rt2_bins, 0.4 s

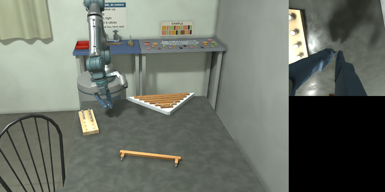R 463 -128 838, 10 20 -97, 42 88 23, 11. Base. Camera 1700 -596 1584, -78 43 -46, 48 88 0

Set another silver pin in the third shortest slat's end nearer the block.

0 126 202 128 126 129 128 255 128 128 128
